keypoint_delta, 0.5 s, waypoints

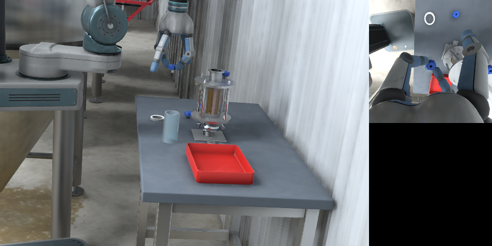R -1 360 1667, 0 100 0, 86 0 -50, 21, tips 0 -19 157, 98 0 156, 0 21 157, -103 0 154. Camera 577, 3 31 95, 100 -10 0

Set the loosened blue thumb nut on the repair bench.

R485608508515500497484500505t500508496i500500500m500485492r505500502
